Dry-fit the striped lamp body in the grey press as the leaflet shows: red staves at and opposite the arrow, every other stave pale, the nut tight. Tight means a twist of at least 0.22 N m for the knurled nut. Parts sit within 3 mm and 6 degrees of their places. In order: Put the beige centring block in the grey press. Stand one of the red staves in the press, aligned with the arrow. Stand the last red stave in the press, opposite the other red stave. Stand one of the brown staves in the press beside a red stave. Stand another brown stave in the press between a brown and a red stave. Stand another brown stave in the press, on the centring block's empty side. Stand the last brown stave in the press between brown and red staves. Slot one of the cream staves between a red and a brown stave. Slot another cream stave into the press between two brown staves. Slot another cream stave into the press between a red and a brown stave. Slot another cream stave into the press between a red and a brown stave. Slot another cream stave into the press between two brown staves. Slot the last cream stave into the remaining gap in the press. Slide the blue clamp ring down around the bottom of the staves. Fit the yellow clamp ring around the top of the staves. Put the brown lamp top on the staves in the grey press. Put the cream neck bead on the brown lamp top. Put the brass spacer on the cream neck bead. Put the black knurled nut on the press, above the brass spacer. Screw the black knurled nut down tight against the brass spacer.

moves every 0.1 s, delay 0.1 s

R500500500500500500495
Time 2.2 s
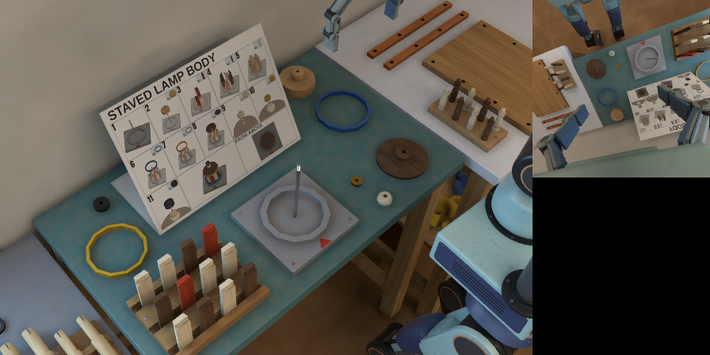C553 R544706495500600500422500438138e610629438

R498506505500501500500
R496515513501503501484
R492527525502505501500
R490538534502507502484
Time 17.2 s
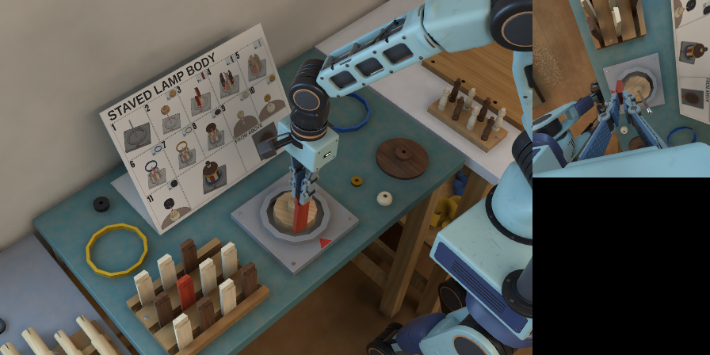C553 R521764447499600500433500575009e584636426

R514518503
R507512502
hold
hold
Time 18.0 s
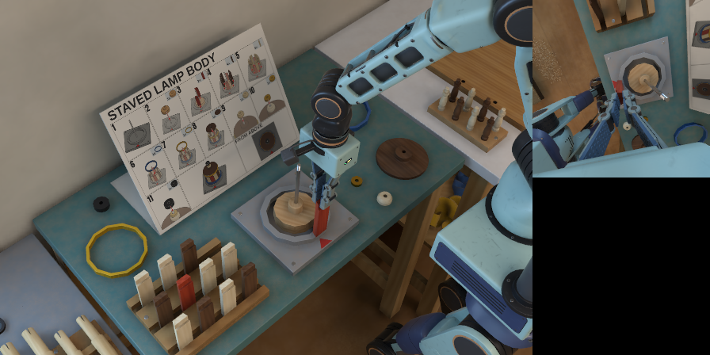C553 R528771449501600500433500574009e582637427

R493501507
R496504505
R498506502
R500508500
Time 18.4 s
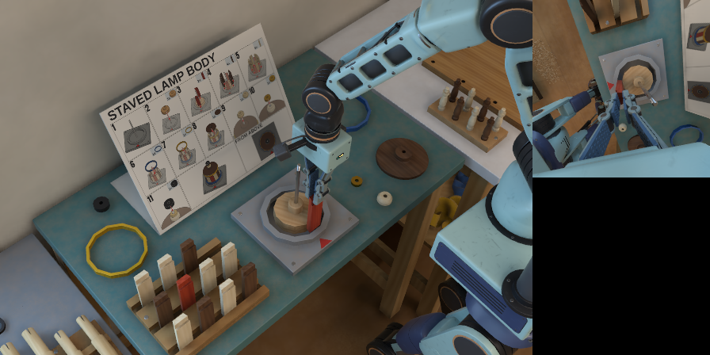C553 R526772452501600500433501574009e579638428

R501509500
R500508500
R500506499
R500503499
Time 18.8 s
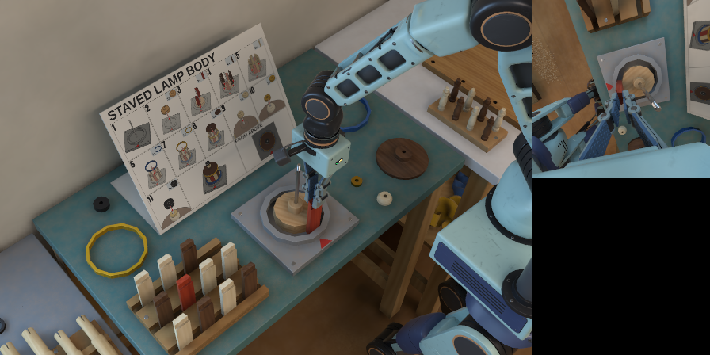C553 R526776452501600500433500574009e578639428

R500501500
hold
hold
R500501500500500500515
hold
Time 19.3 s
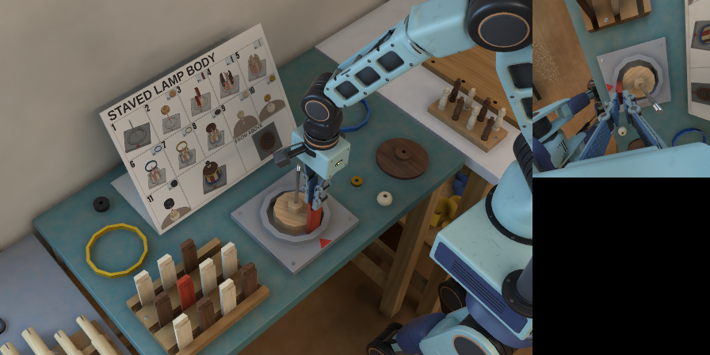C553 R526776452500600500433500574009e577639428

hold
hold
hold
hold
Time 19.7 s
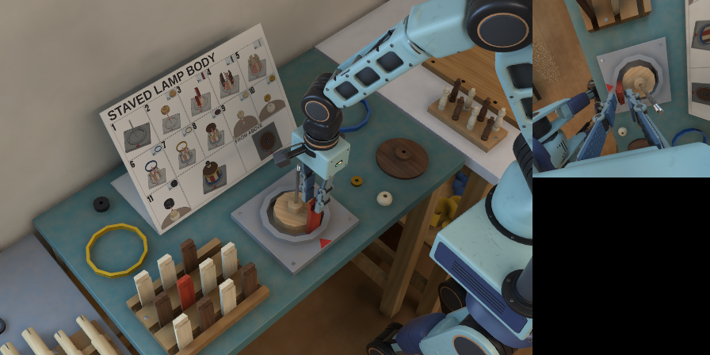C553 R526777452500600500433500574024e577639428

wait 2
R500492500
R497484498
R488483492
R477488484
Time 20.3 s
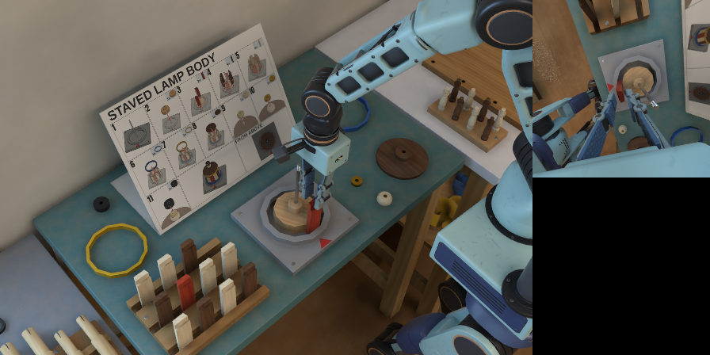C553 R525772451500600500433500574024e579638428

R465494476
R456497469
R452500466
R451501465
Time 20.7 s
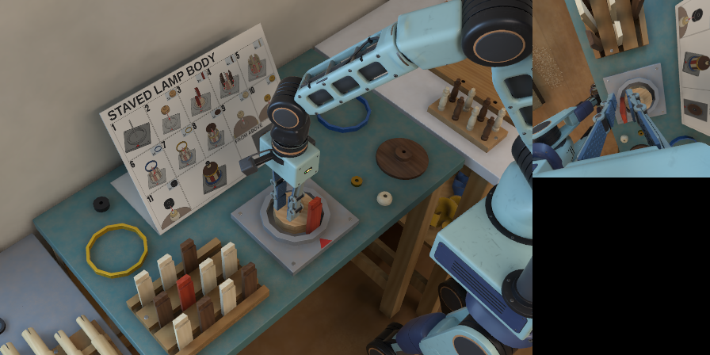C553 R506769438501600500433501574024e571643421

R451503466500501501500
R451504466
R451504466
R451503467
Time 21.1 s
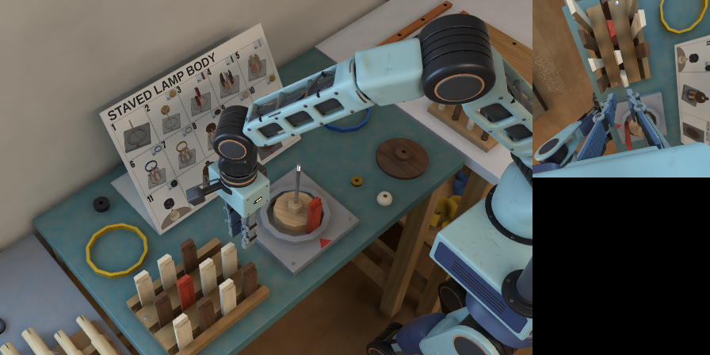C553 R487771425501600500433500575024e561652415

R452504467
R455504469
R464503476499501501500
R476502484
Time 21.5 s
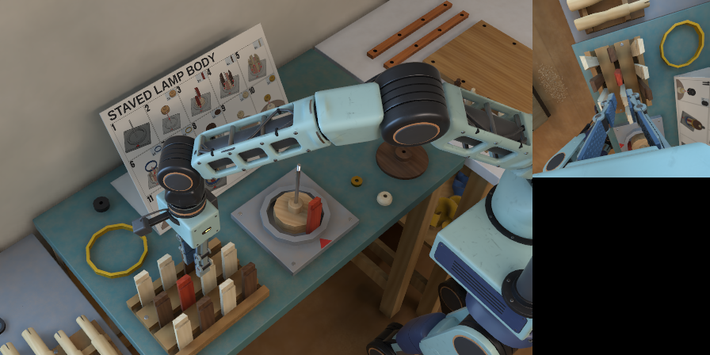C553 R467772411501600500433501575024e549667410

R488500492
hold
hold
hold
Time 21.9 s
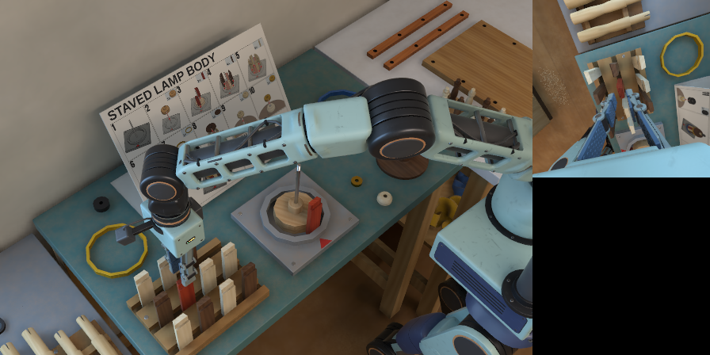C553 R463772407501600500434501575024e545673409

R499505500
R499510500500500501500
R499513501
R500512501
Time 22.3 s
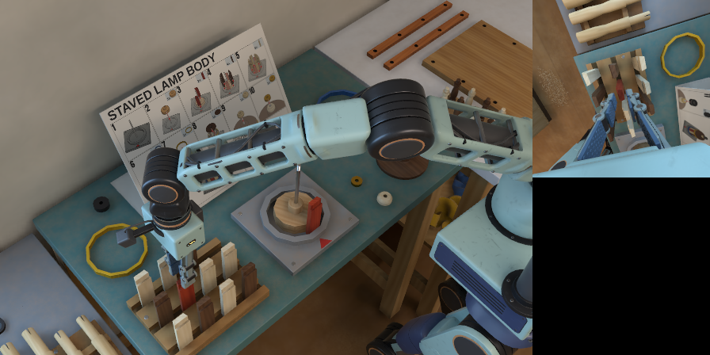C553 R463775408500600500434500575024e545673409

R500509500
R500506500
hold
hold
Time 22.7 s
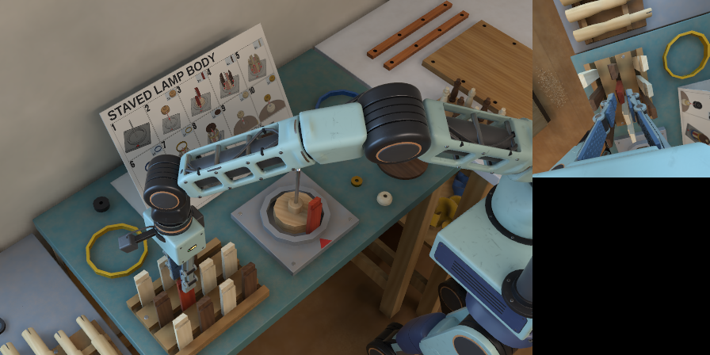C553 R463779408500600500434500575024e544675409

R500500500500500500476
hold
hold
hold
hold
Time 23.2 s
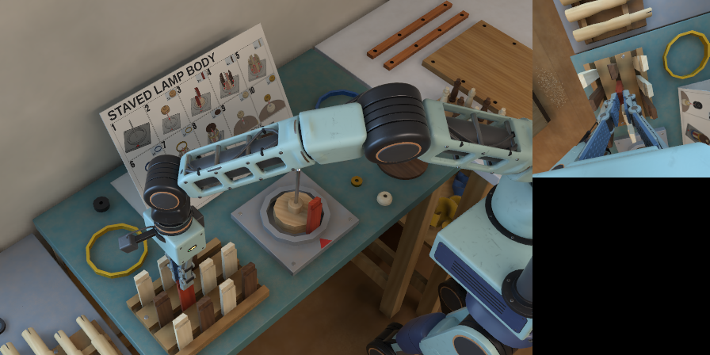C553 R463779408500600500434500575009e544675409

hold
hold
hold
R500488500500499500500
R500474500500495500500
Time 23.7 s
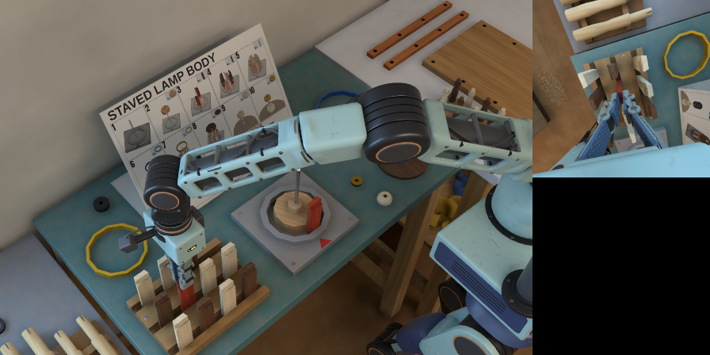C553 R463779408500600500434500575009e544675409

R500462502500482500500
R500456504500469500500
R499453509500462499500
R498454515500461499500
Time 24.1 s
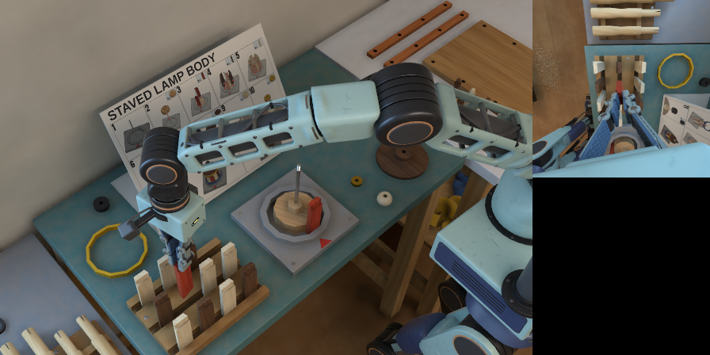C553 R463761409499600500413500549009e547669411

R498460523500461500500
R500467530500462500500
R504477537500462500500
R508488542500462499500
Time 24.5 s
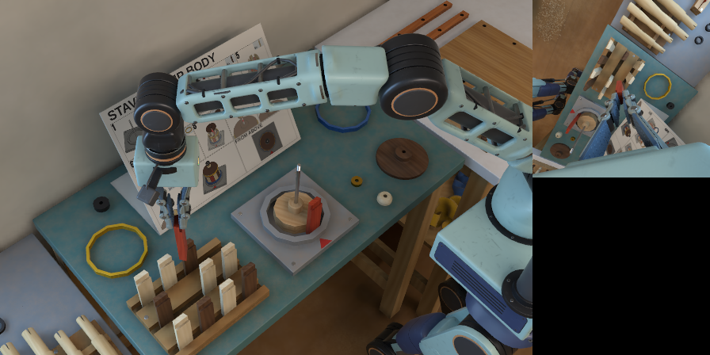C553 R462745420500600500400500492009e549664420

R515497543500461499500
R521505543500460499500
R526511539500460500500
R529515536500460500500
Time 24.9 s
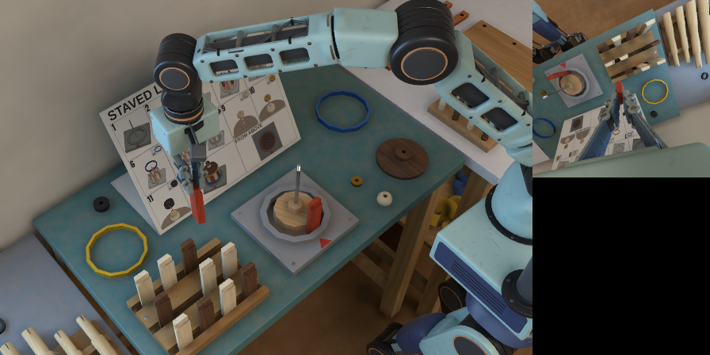C553 R471746441500600499426500432009e556655434

R533518533500460500500
R534519531500460500500e519485516
R534520529501460499500
R534520528501460499500
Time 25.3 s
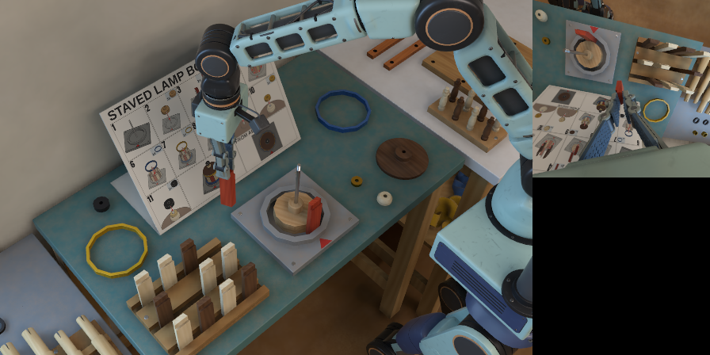C553 R484753453500600499471499404009e563650440

R534521529500460499500
R534522530500460500500
R531523530500461500500
R527523528500462499500
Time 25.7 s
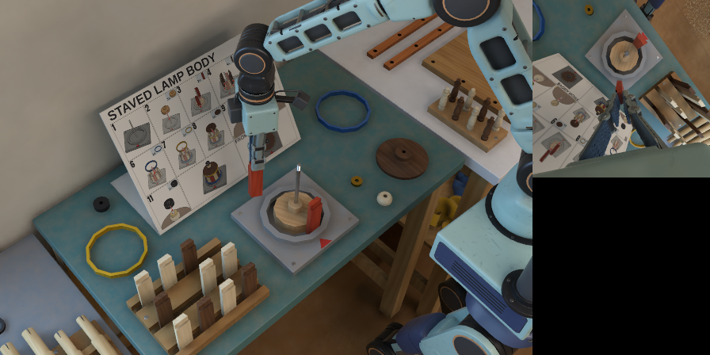C553 R498762466500600500531500405009e570646448

R519521522500470499500
R512517515500479500500
R505509507501489500500
hold
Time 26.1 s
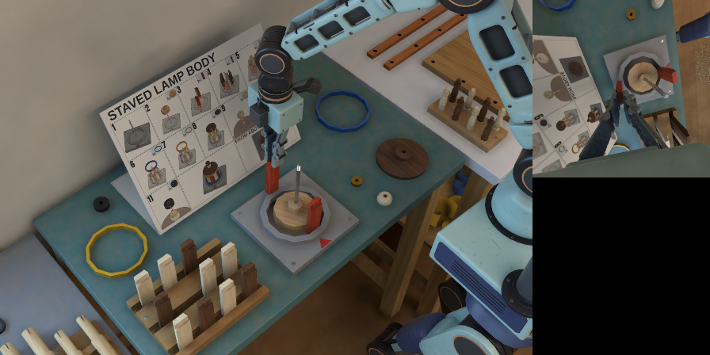C553 R506771474501600500565499424009e572647456

hold
R500500500
R501500500
R504500496500499500500
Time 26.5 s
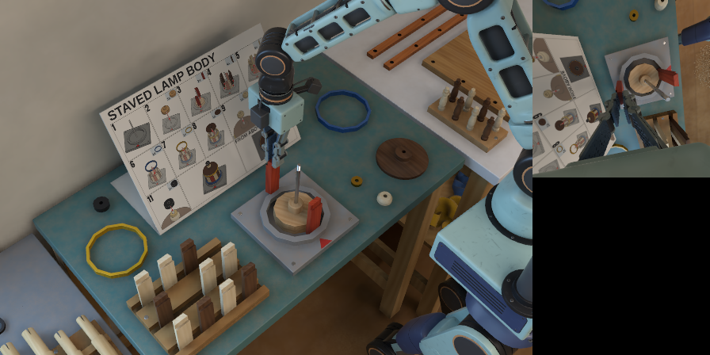C553 R506771474501600501566500425009e572647456

R506500492
R507501491
R507502492
R504504496
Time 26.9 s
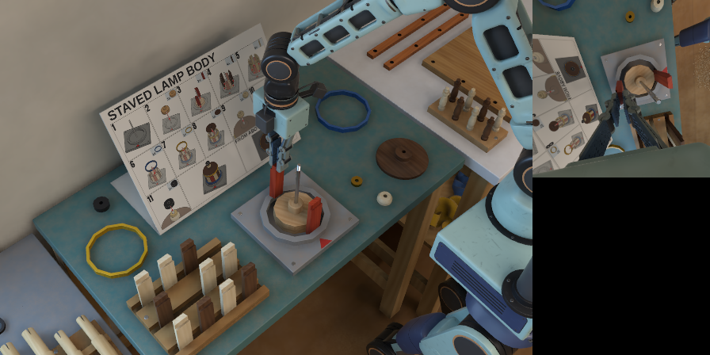C553 R508771471501600501567500426009e574646455

R501505499
R500508500
R500509500
R500509500
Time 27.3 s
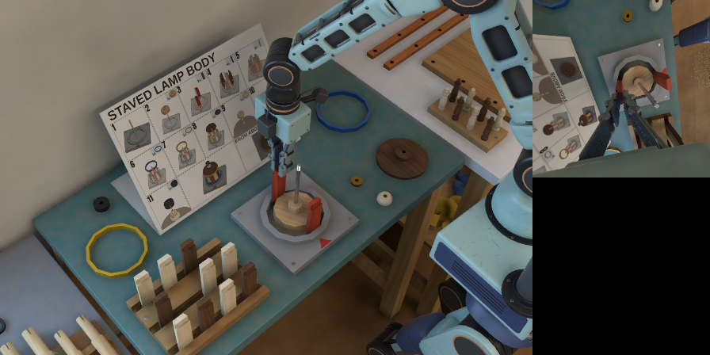C553 R509774471501600500567500426009e573646455

R500507500
hold
R500501500
hold
hold
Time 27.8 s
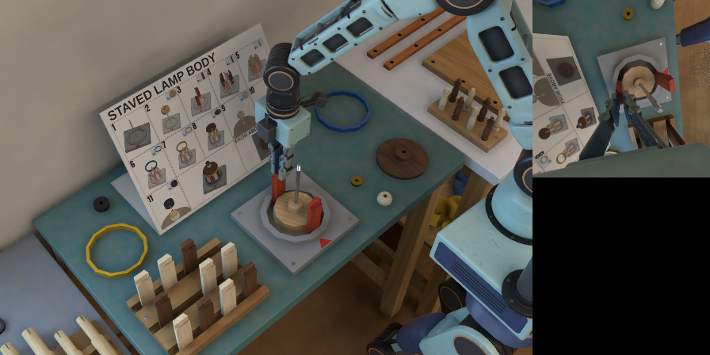C553 R509776471501600500567500426009e572647456

R500501500500500500515
hold
R500500500
hold
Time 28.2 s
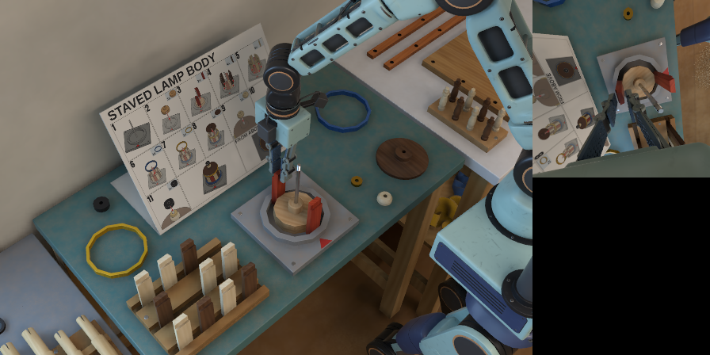C553 R509777471501600500567500426024e572647456

hold
hold
R499491499
R498482495
R495482482
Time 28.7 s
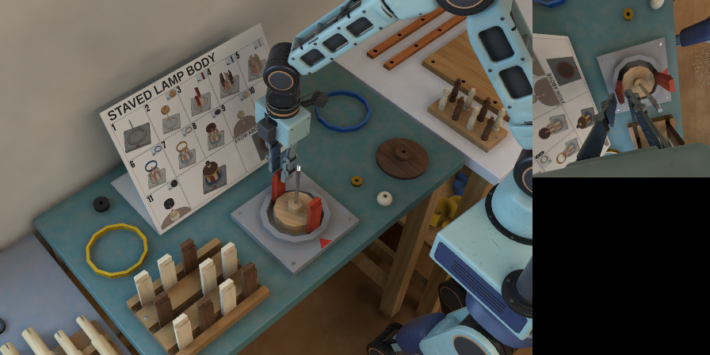C553 R509775470501600500567500426024e572647455

R490488466
R486495452500499500500
R483500442
R482503438
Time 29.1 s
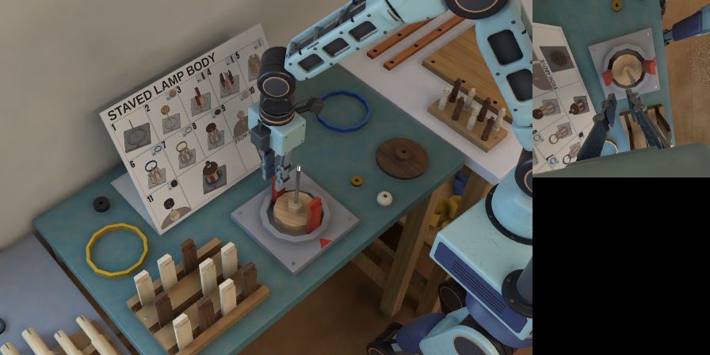C553 R504770454500600501567500426024e571645447

R481505437
R482505438499500500500
R483505442
R486504454
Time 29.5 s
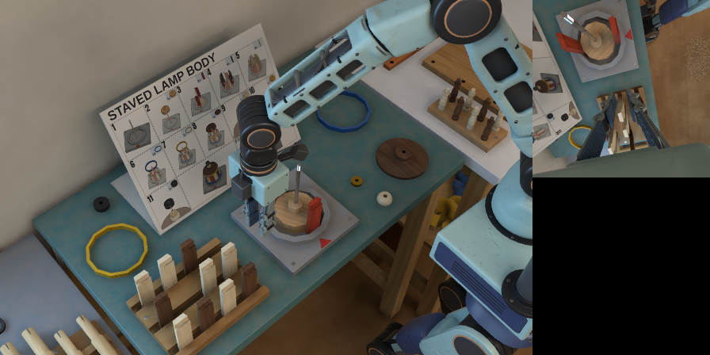C553 R496771426501600500567500426024e564649436

R490503468
R495501484
R499500495
hold
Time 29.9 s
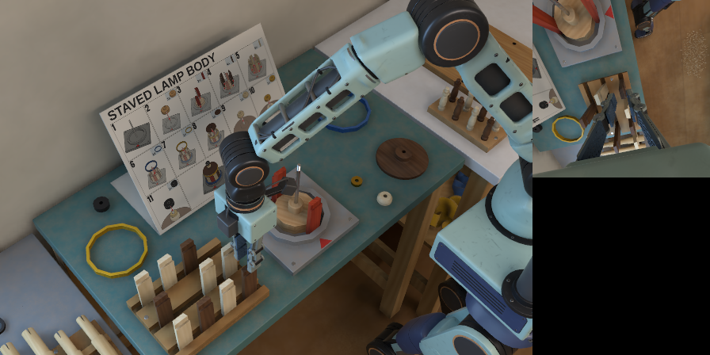C553 R493773415501600500567500426024e561651433

hold
R500505500
R500510500500499500500
R500512500
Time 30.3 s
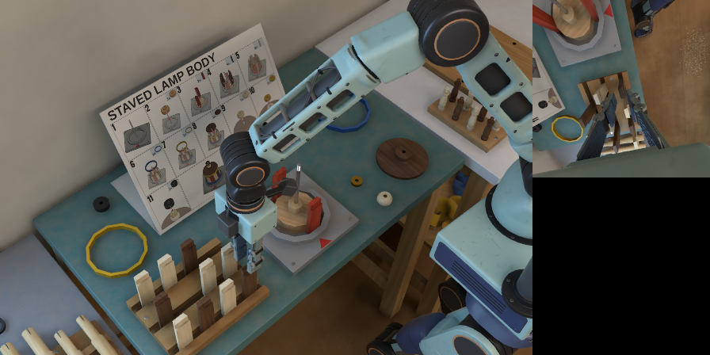C553 R493773414500600500567500426024e561651433

R500512500
R500510500
R500506500
R500502500
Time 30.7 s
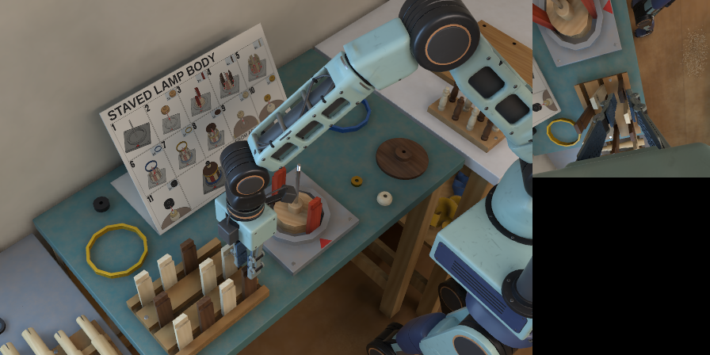C553 R493778414501600500568500427024e558653433

R500501500
R500500500500500500476
hold
hold
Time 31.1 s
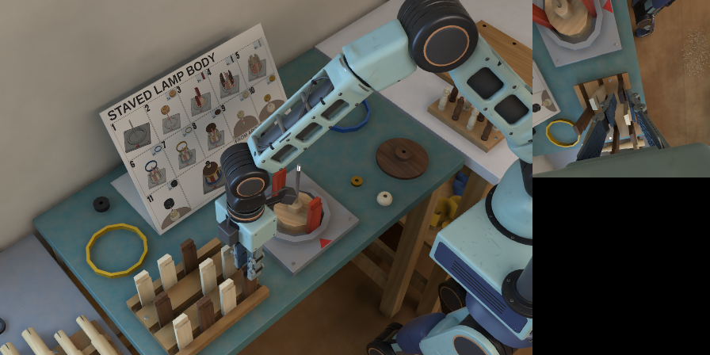C553 R493779414501600500568500427020e558653433

hold
hold
hold
hold
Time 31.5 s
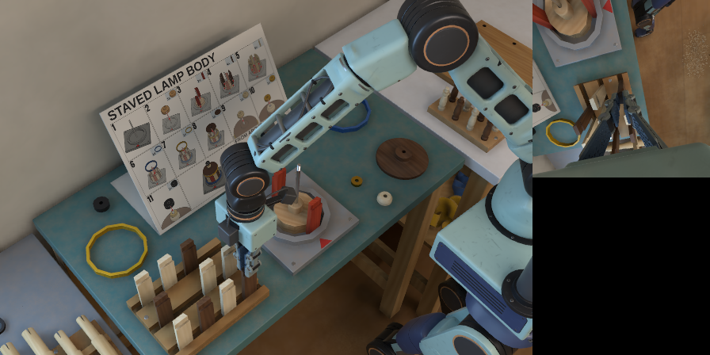C553 R493779414501600500568500427009e558653433

hold
R500490500
R500481501500502500500
R504479506500508500500
R508484513500516500500
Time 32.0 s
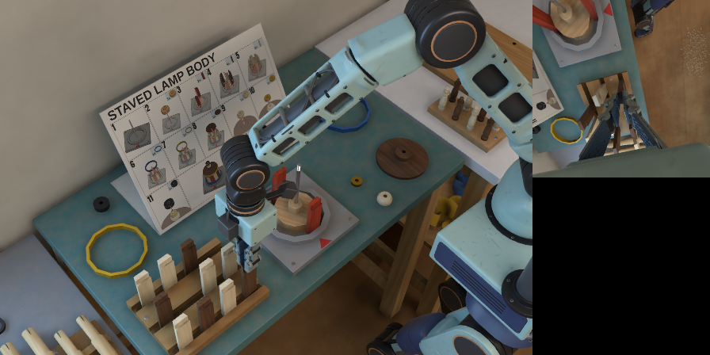C553 R493773415500600500566500425009e560651433

R514489523500525500500
R520494531500531499500
R523499536500535499500
R524502537500536499500
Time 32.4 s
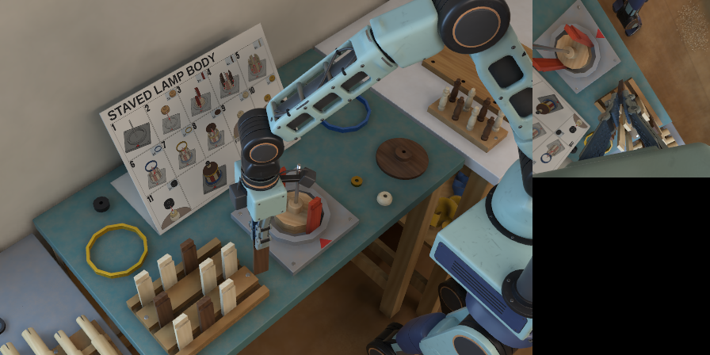C553 R500769426500600500532500405009e567646434

R524503536500535500500
R522502534500533500500
R518502527500527499500
R512502518500518499500
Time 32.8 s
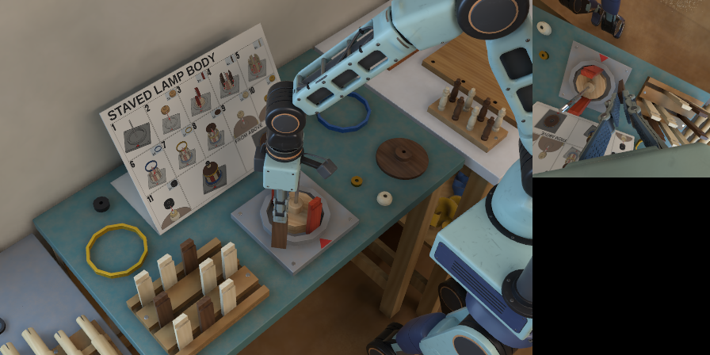C553 R510770441500600499480499402009e574641436

R505501509501509499500
hold
hold
hold
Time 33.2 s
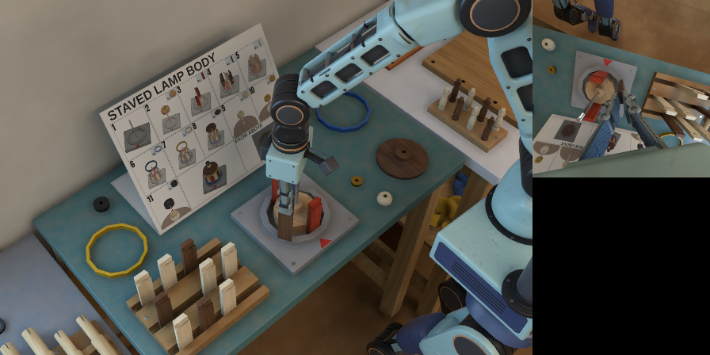C553 R512771445501600500468500405009e575641437

R502500505
R504501510500499501500
R504501511
R504501509
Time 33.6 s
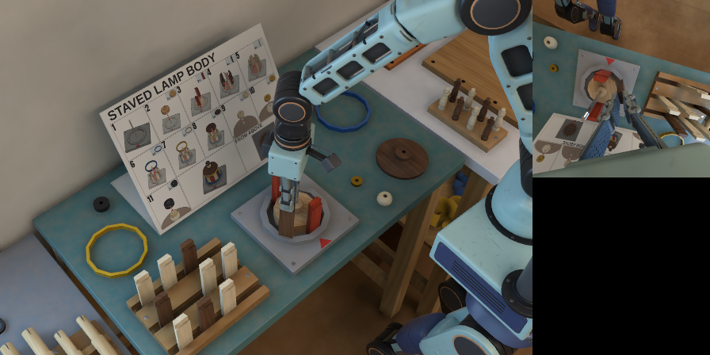C553 R513771447500600500469500405009e575641438

R502503506
R501506503
R500508500
R500509499
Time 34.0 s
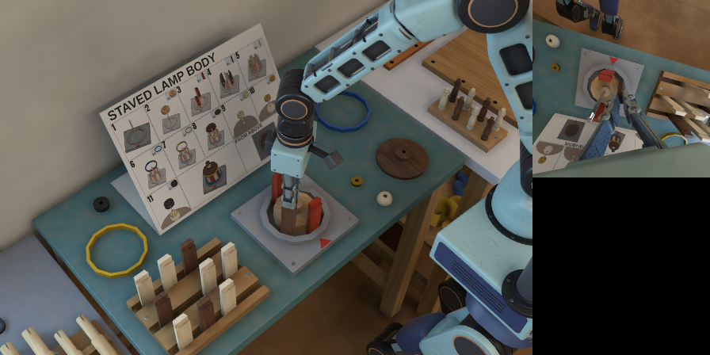C553 R514773449501600500469500405009e575641439

R500508499
R500507500
hold
R500501500
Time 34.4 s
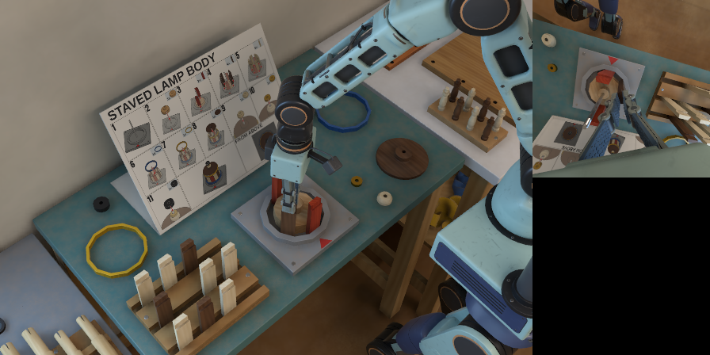C553 R514776449501600500469500405009e573642439

hold
hold
R499500500499500500515
hold
R500501500500500500500
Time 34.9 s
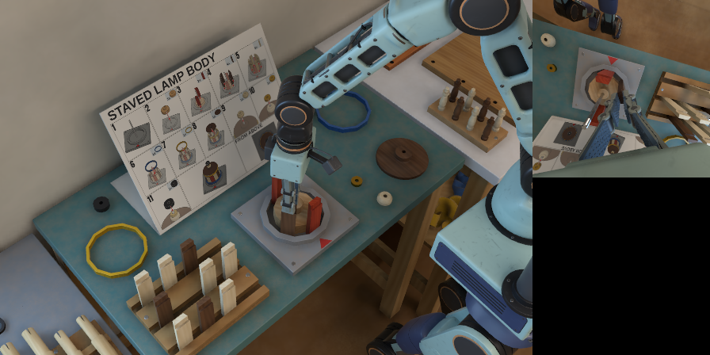C553 R514776449501600499469499405014e573642440

hold
R500500500
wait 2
R499490499500499500500
R495482498500496500500
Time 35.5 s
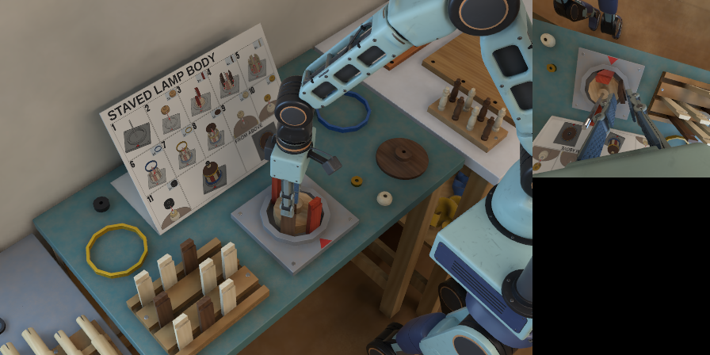C553 R514776449501600499469500405024e573642440

R483483493500489500500
R469489487500481500500e487508496
R455496482500474500500
R446500477500469500500
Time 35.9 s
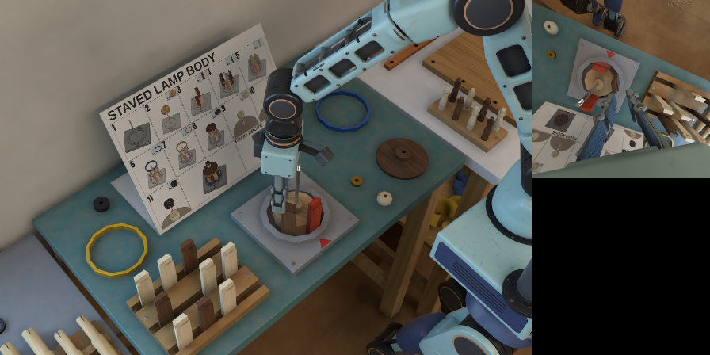C553 R506770446501600499485499401024e572643439

R444503477500468500500
R444505477500468501500
R444505476500468501500
R448506478500470501500
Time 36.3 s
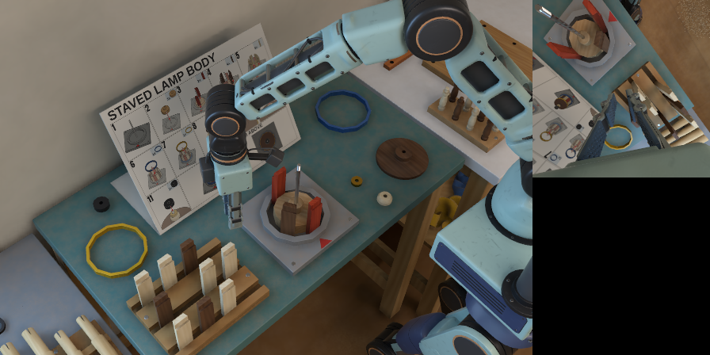C553 R482770436501600500533499406024e557655439

R457505482500475502500
R470503488500483502500
R485501494500492502500
hold
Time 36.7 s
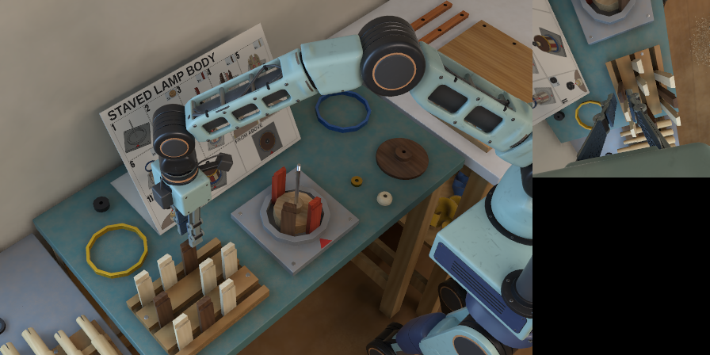C553 R464772428501600500565499424024e544670437

hold
R500499500500500500500
hold
hold
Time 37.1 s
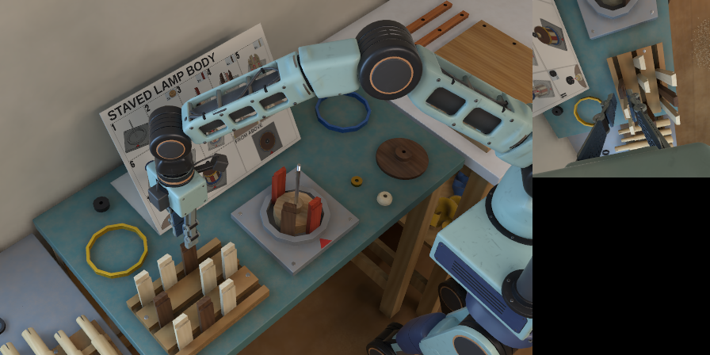C553 R463772428501600500567500425024e544671437

R500505500
R500510500
R500513500
R500512500
